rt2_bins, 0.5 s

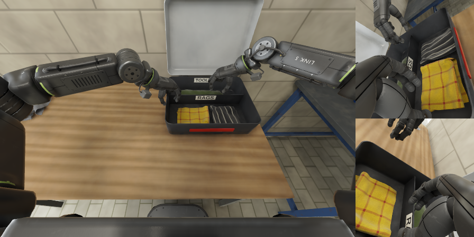R 570 -171 186, 2 6 -100, 33 94 6, 36, tips 12 15 104, 20 64 105, 5 64 105, -8 34 55, -18 33 50. L 499 29 186, 3 -5 -100, -45 89 -6, 36, tips 12 -15 104, 20 -64 105, 5 -64 105, -8 -34 55, -18 -33 50. Base. Head 0 52. Camera 130 -1 549, 61 0 -79, 0 -100 0

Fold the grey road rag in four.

0 118 126 132 130 128 113 148 128 128 128 128 128 128 128 127 128 128 128 128 128 128 128 130 203 131 127 127 138 158 128 124 128 128 130 128 128 130 128 128 128 128 128 128 128 128 128 128 128 128
